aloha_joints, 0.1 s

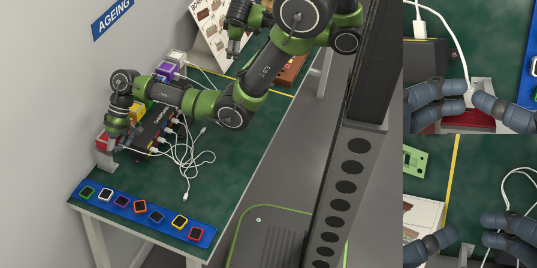R joints 1 -24 123 -39 -88 -100, 336 -290 157, 8 1 -100, -15 99 0, 22, tips 0 -20 130, 12 19 131, -12 19 131. L joints -10 16 74 -36 -86 -92, 572 194 100, 1 -6 -100, 23 97 -6, 4, tips 0 10 129, 12 -11 131, -12 -11 130. Torso joints 827. Base. Camera 36 1174 1292, 19 -67 -72, -96 -27 0
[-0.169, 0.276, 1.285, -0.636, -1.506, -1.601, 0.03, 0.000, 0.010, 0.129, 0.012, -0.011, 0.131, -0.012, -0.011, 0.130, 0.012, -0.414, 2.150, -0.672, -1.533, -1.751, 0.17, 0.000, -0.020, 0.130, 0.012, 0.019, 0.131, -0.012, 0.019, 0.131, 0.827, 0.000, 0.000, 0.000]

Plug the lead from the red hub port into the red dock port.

[-0.149, 0.308, 1.253, -0.600, -1.467, -1.651, 0.00, 0.000, 0.006, 0.127, 0.012, -0.003, 0.126, -0.012, -0.007, 0.128, 0.012, -0.409, 2.146, -0.672, -1.535, -1.752, 0.17, 0.000, -0.020, 0.130, 0.012, 0.019, 0.131, -0.012, 0.020, 0.131, 0.827, 0.000, 0.000, 0.000]
